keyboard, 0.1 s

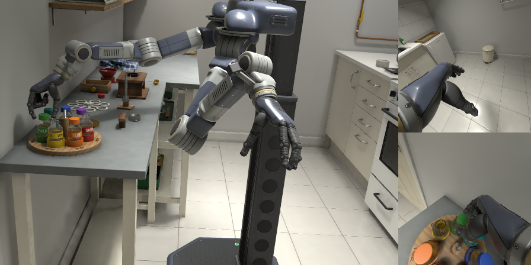R -464 442 1306, 10 94 -33, -96 0 -30, 27, tips 15 18 125, 16 76 125, 6 43 68, -10 41 59, -22 40 53. L 172 361 878, -21 91 -35, -68 12 72, 96, tips 15 12 123, 21 -106 124, 4 -106 125, -13 -107 122, -28 -104 102. Base. Camera 546, 2 34 94, 100 -7 0

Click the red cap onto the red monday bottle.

R> r3 w1 middle 0 0 1 little 0 -1 2
